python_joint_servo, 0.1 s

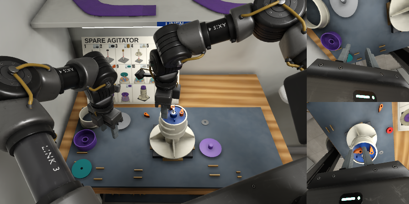R joints 117 -6 -117 84 -63 31 -58, 518 17 206, -2 0 -100, 86 -51 -2, 27. L joints 111 21 -126 94 -61 18 -75, 561 210 134, 0 0 -100, -83 -55 0, 45. Torso joints 697. Base. Camera 27 221 814, 65 -22 -73, -34 -94 -2
right.servo_j([2.043, -0.108, -2.037, 1.472, -1.095, 0.535, -1.012])
right.gripper.move(0.027)
left.servo_j([1.942, 0.366, -2.204, 1.645, -1.060, 0.312, -1.307])
left.gripper.move(0.045)
torso.move(0.697)
base.move(0.000, 0.000, 0.000)

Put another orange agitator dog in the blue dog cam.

right.servo_j([2.030, -0.107, -2.042, 1.474, -1.089, 0.521, -1.010])
right.gripper.move(0.017)
